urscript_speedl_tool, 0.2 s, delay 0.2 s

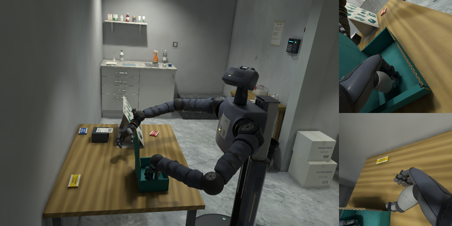R -216 727 1429, 20 51 -84, -96 28 -6, 62, tips 15 8 125, 21 85 125, 4 86 126, -12 86 121, -27 88 109. L -18 845 1211, -1 100 1, 19 1 -98, 0, tips 12 -41 121, 22 -46 124, 3 -48 124, -13 -51 122, -28 -53 109. Base. Camera 861, 3 34 94, 100 -8 0

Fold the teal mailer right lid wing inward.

speedl(in_tool([0.002, 0.000, 0.002, 0.00, 0.00, 0.00]), a=5) # right
rq_move(90) # right
set_thumb([0.000, 0.000, 0.000]) # right
set_index([0.000, 0.000, 0.000]) # right
set_middle([0.000, 0.000, 0.000]) # right
set_ring([0.000, 0.000, 0.000]) # right
set_little([0.000, 0.000, 0.000]) # right
speedl(in_tool([0.000, 0.000, 0.000, 0.00, 0.00, 0.00]), a=5) # left
rq_move(255) # left
set_thumb([0.000, 0.000, 0.000]) # left
set_index([0.000, 0.000, 0.000]) # left
set_middle([0.000, 0.000, 0.000]) # left
set_ring([0.000, 0.000, 0.000]) # left
set_little([0.000, 0.000, 0.000]) # left
set_base([0.000, 0.000, 0.00])
